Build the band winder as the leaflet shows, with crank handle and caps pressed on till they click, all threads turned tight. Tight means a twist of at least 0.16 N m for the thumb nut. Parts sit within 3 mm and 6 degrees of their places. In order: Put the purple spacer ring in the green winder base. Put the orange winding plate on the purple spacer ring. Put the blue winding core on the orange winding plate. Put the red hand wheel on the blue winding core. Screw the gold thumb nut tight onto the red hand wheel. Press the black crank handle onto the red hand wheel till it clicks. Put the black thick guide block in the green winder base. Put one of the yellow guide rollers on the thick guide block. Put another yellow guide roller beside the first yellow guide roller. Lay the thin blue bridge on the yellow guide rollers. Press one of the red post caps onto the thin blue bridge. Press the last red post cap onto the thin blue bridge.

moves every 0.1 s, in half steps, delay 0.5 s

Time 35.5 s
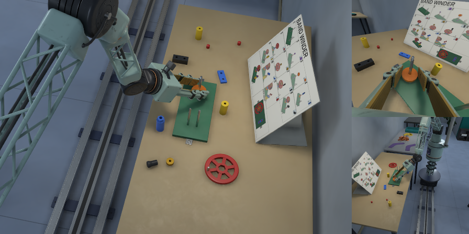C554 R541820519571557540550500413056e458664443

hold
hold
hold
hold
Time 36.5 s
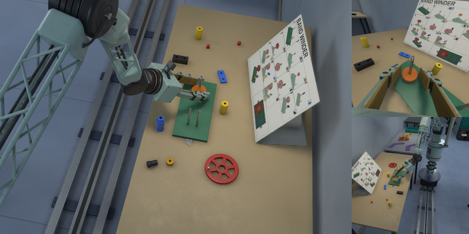C554 R541821519571558540550500413069e458663443

R440478440
R434486428
R432490424
R429492423
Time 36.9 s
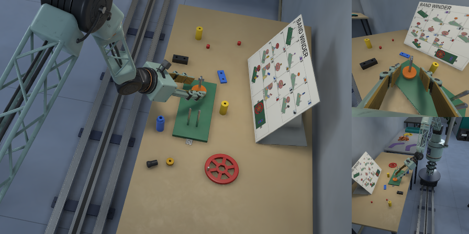C554 R534814515571557541550500413069e453655441

R431492422498504501500
R431492422
R432492424
R439492430
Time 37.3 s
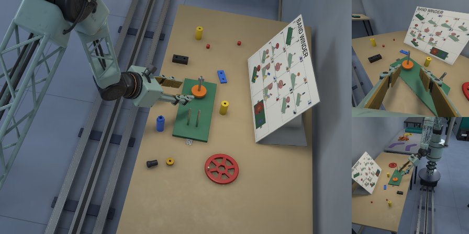C554 R521810502571557541550500414069e447647438

R456496446
R470498466499504498500
R486500485
R496500495
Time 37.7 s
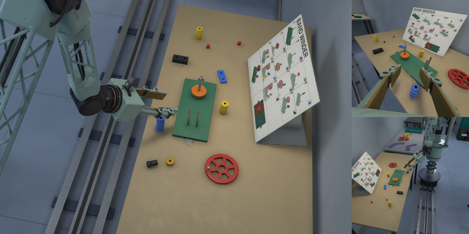C554 R506807485571557541550501413069e439641437

hold
R500500500498500501500
hold
hold
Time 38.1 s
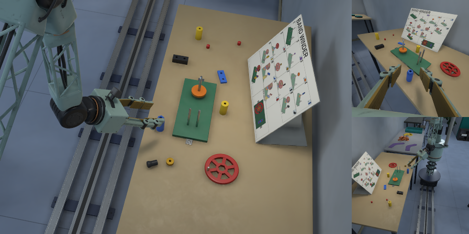C554 R497806475571557541549501413069e435640437

hold
R505510502
R510522506
R519540511
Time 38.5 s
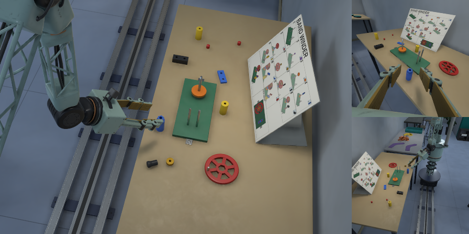C554 R497806475572557540549500413069e435640437

R524552513
R526554512
R523548511
R515534508
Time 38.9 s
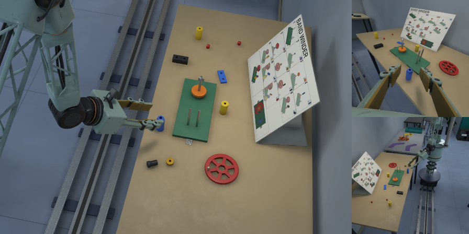C554 R498807475572557540549500413069e435640437

R511520508
R506508504498500501500
hold
hold
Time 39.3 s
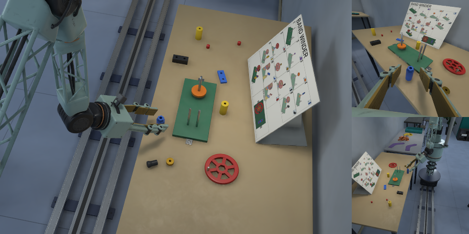C554 R503818478572557539548500412069e441650443

hold
hold
R500500500500500500460
R500500500500500500460
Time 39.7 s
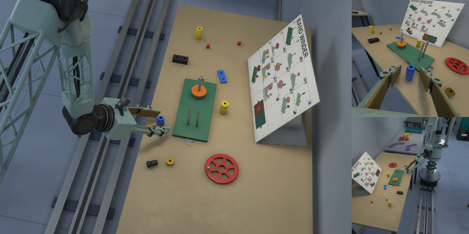C554 R505822479572558539548499412069e444655445

R500500500500500500460
R500500500500500500460
R500500500500500500460
R500500500500500500470
hold
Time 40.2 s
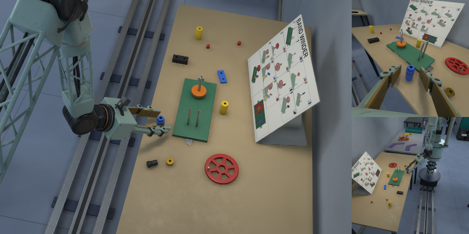C554 R505822479572558539548499412058e444655445

hold
hold
hold
R500486500
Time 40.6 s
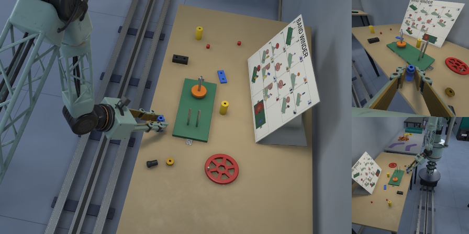C554 R505822479572558539548499412028e444655445

R502470504500502500500
R515450517501510502500
R530438534500518500500
R542430546500524500500
R546426553500526500500
R548428557500524500500
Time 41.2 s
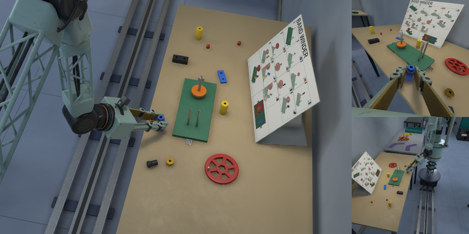C554 R505819479572558539548499412028e443652443

R548432557500524500500
R554440561501524497500
R558450565503524496500
R562466572503522496500
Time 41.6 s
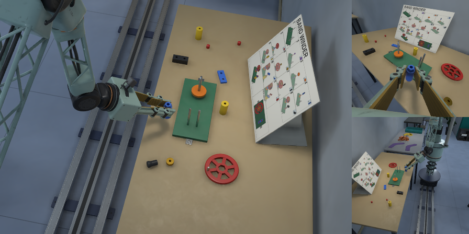C554 R513805488577558527534500406028e438641437

R564480573503522496500
R564492573502520495500
R561498566502518495500
R546500549502512495500
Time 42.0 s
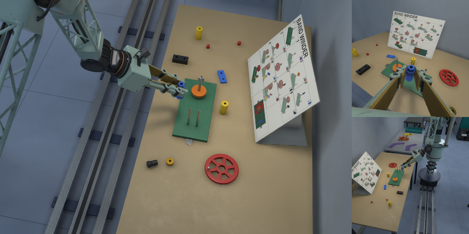C554 R524792501580559512516499401028e436639436

R531500532502506495500
R515498513
R506500504503500496500
hold
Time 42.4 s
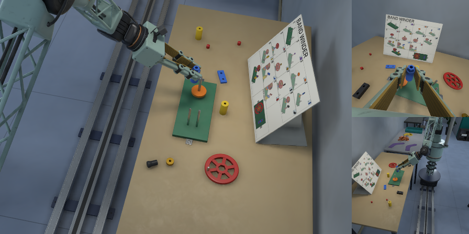C554 R537790516580560498498499400028e440652444

hold
hold
hold
hold
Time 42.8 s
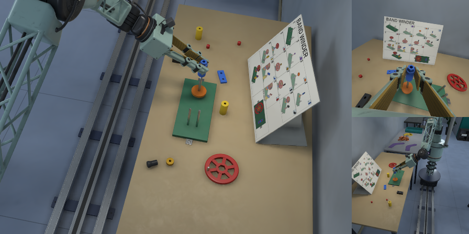C554 R541789521581558496495500400028e442657447

hold
R500508500
R500516500498498501500
R500520500
R500520500
R500522500
R500528500
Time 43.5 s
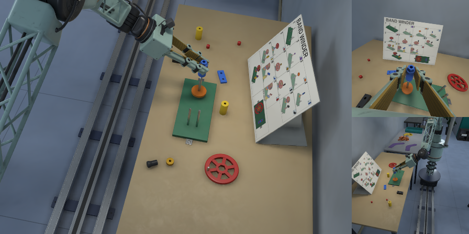C554 R541790521581558496495500400028e442657447

R500542500
R500556500
R500566500
R500564500
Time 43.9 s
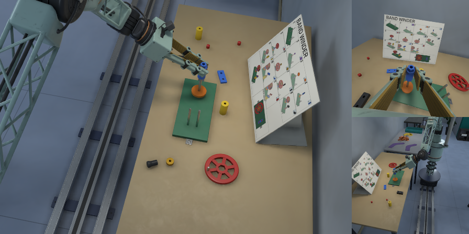C554 R541794521581558496496499400028e442660448

R500548500
R500528500
hold
R500502500
